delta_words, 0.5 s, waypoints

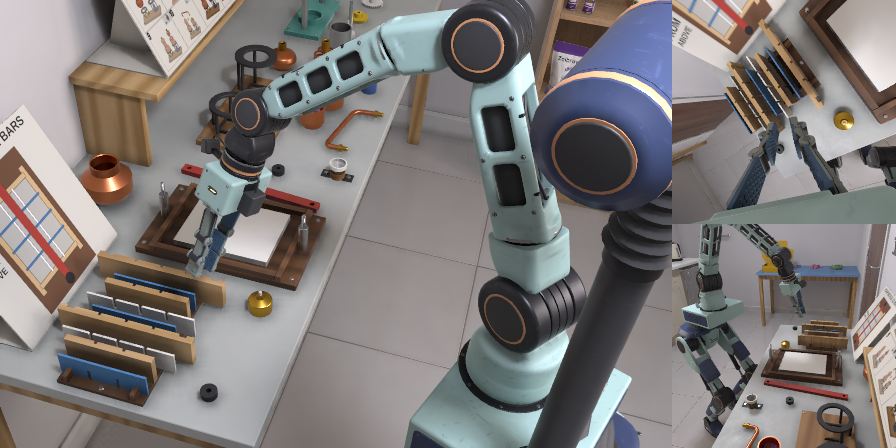R -162 883 886, -33 93 -15, 57 33 76, 23. Base. Camera 1807, 4 67 74, 100 -6 0

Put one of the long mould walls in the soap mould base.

R left 105 down 23 near 54 tipaway 22 ccw 19
